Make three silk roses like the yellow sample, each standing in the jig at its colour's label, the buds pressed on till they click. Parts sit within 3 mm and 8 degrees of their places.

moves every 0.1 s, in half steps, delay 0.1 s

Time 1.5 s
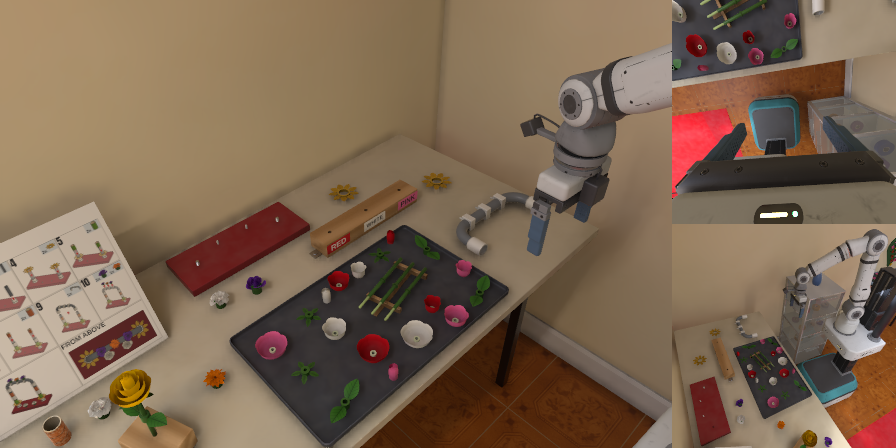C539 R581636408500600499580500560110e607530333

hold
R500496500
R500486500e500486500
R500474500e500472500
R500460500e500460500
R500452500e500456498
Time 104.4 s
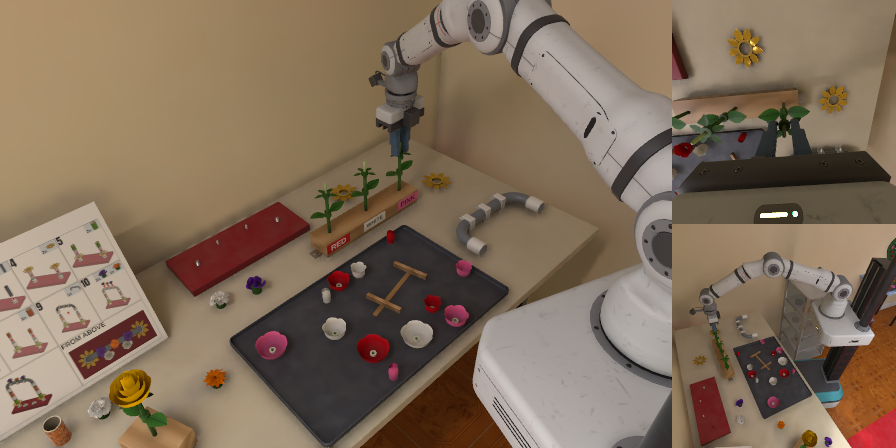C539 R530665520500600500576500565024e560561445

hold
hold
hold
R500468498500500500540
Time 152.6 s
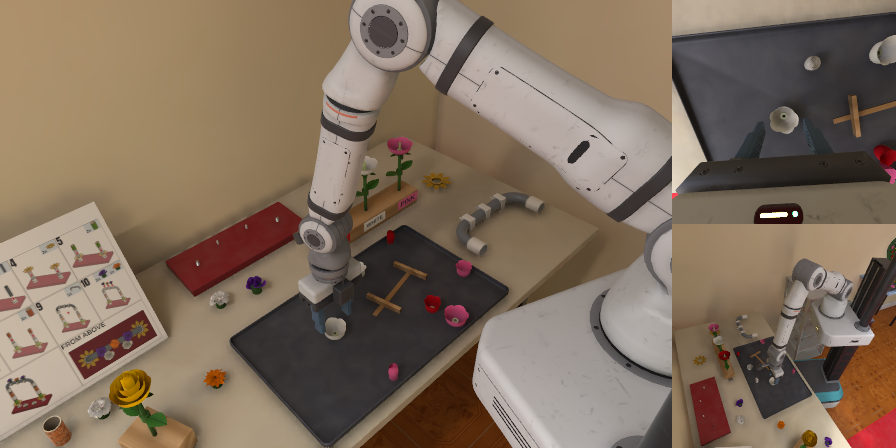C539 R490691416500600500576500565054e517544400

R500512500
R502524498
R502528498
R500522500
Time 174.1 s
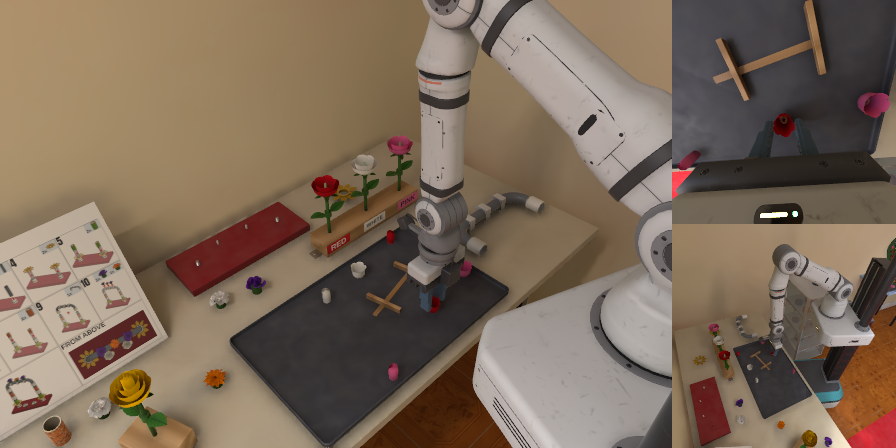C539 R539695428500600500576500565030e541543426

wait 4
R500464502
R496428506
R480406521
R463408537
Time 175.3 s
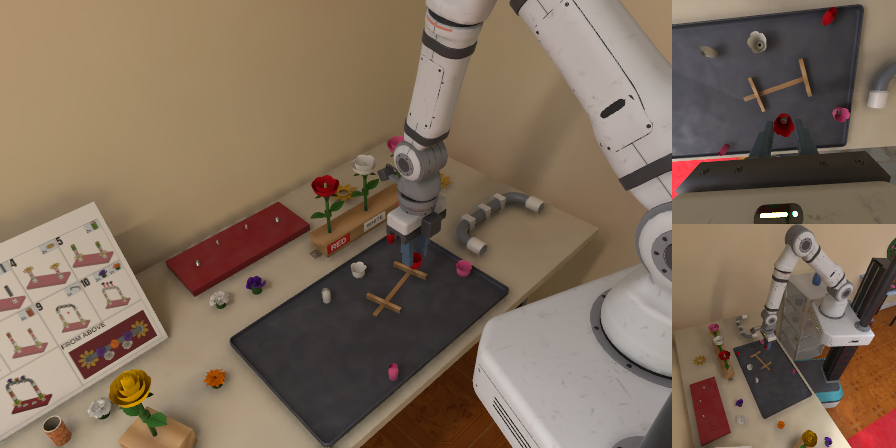C539 R526670441500600500576500565030e547524415

R430444575
R430444575
R428446575
R428446575
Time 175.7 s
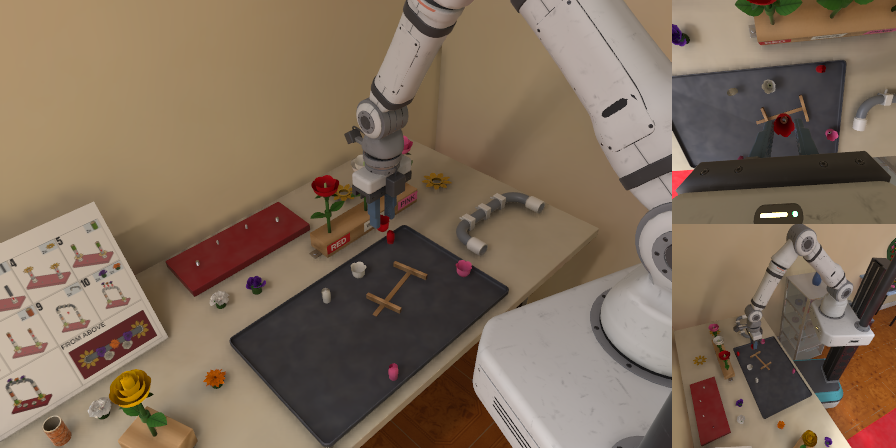C539 R514660455500600500576500565030e547524414

R428446575
R430448577
R428464579
R426482580
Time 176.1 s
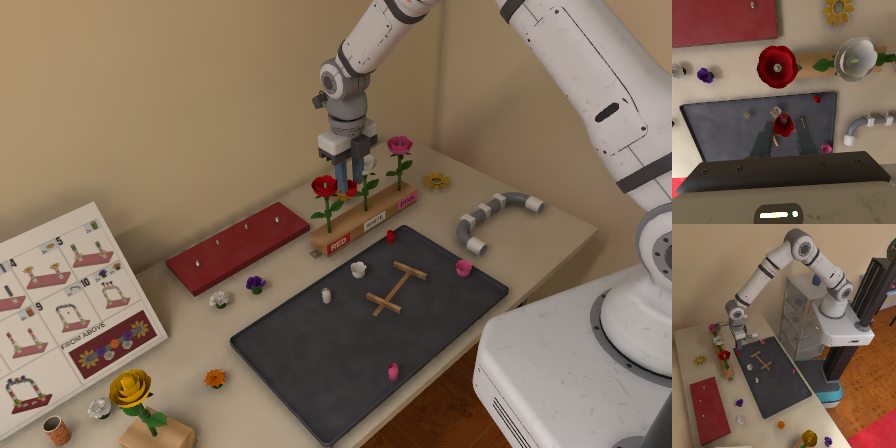C539 R499649470500600500576500565030e544529417

R435504567
R452516550
R474514528
hold
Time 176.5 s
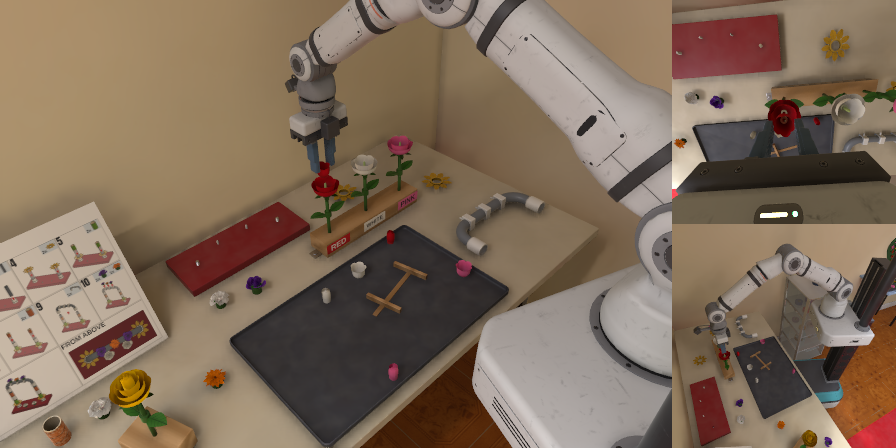C539 R486649484500600499576500565030e538543423

hold
hold
hold
hold
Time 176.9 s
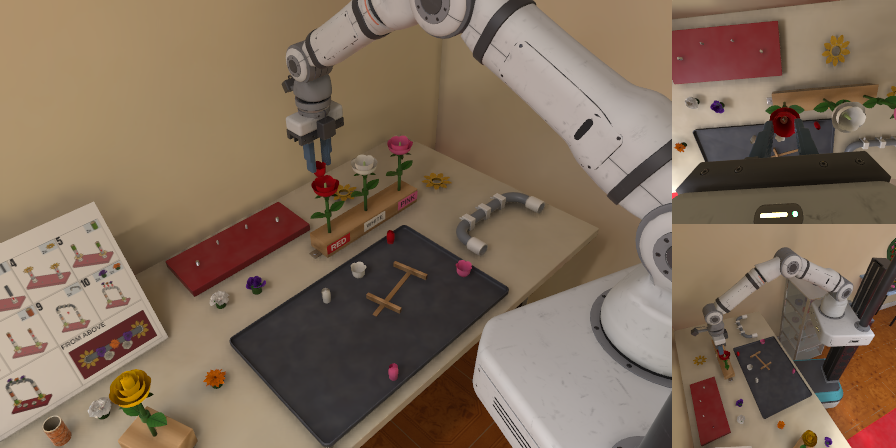C539 R484649486500600500576500565030e537545424

R504500496
R507502492
R509502491
R507502490
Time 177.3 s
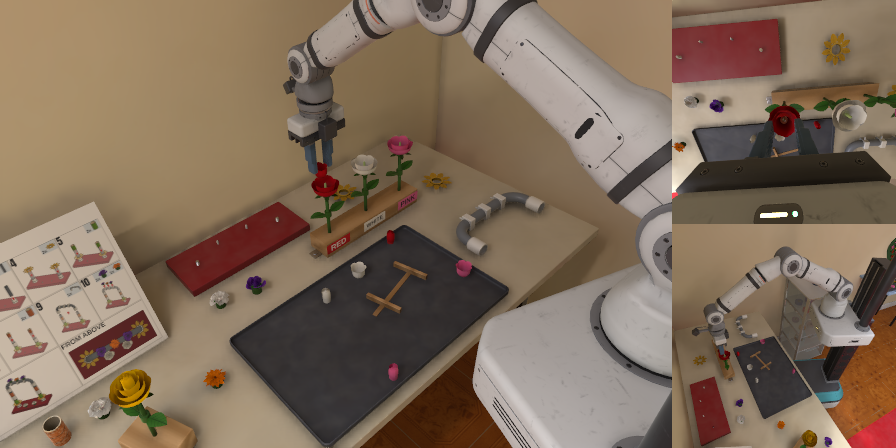C539 R485650485500600500576500565030e537544424

R509502491
R507504492
R506508494
R504510496
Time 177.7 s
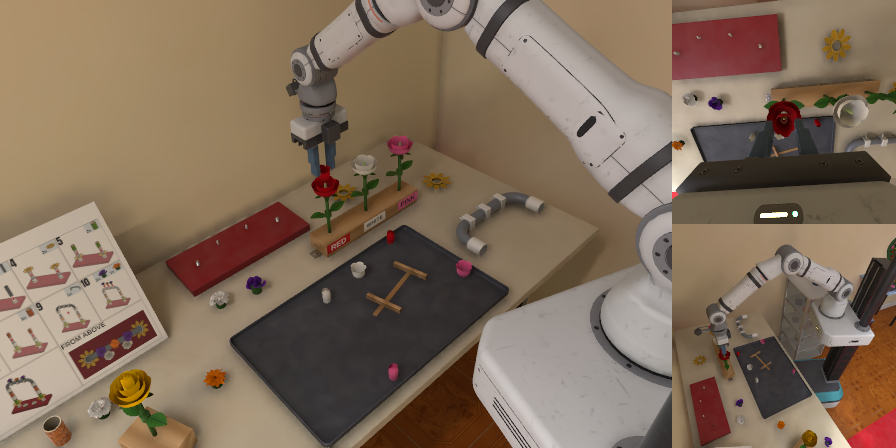C539 R487650483500600500576500565030e538542423

R502512498
R500512500
R500512500
R500510500
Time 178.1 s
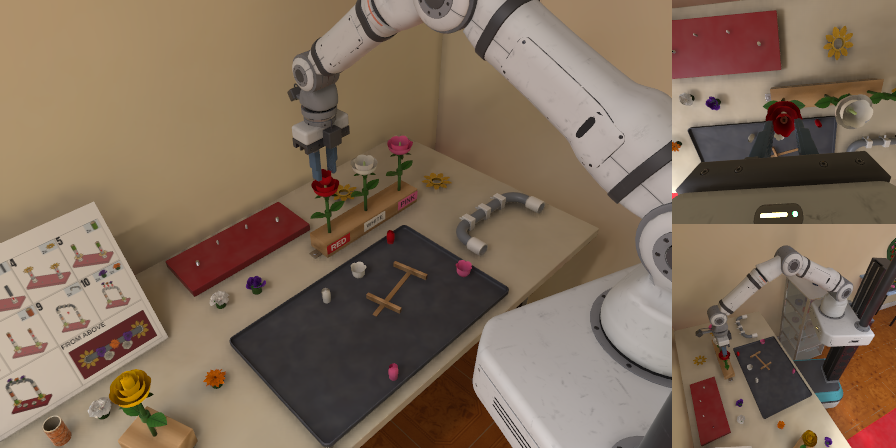C539 R487653483500600500576500565030e538543423

R500510500
R500512500
R500512500
hold
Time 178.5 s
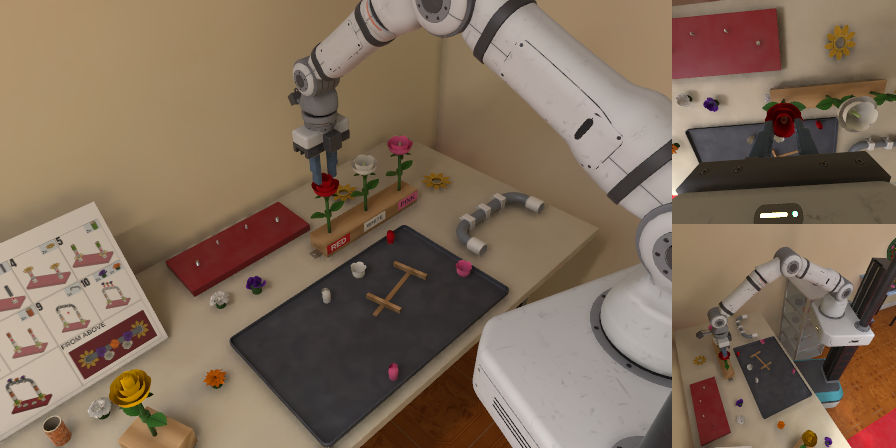C539 R487655483500600500576500565030e537545424

hold
hold
R500500498500500500512
hold
hold
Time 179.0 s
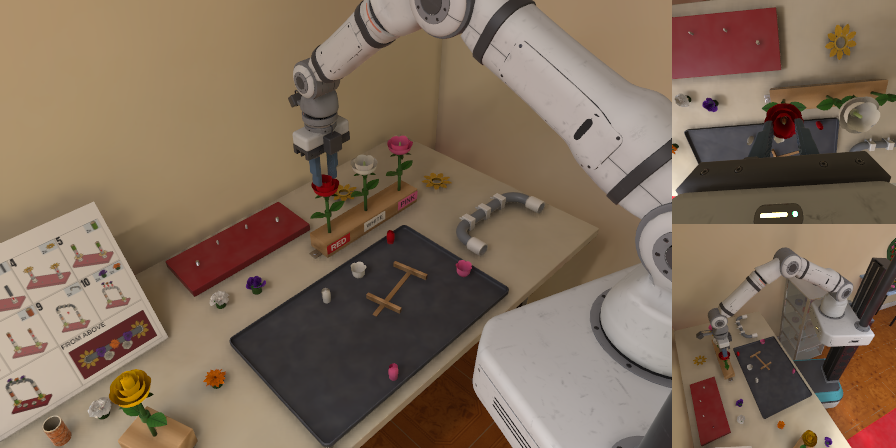C539 R487656483500600500576500565040e537545424

R500498500
hold
hold
hold
R509474491
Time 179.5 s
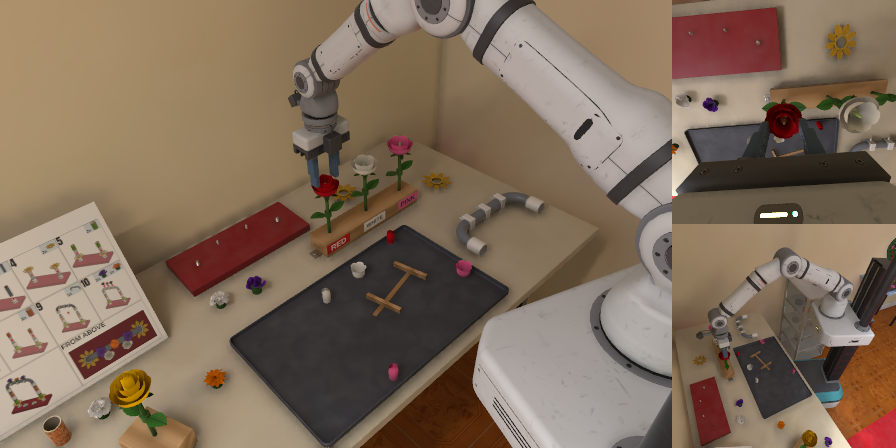C539 R487656483500600500576500565042e537545424

R518456477
R531480456
R541530437
R539570433
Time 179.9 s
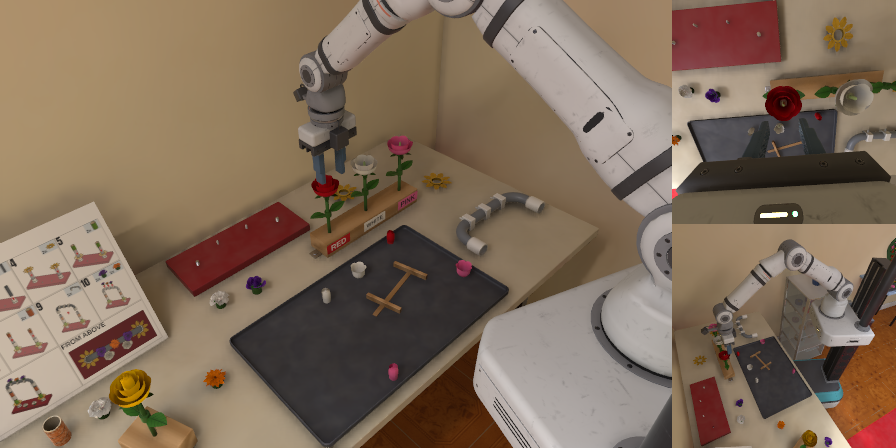C539 R492652476500600500576500565042e539538421

R533584438
R529588442
R526590444
R526594446
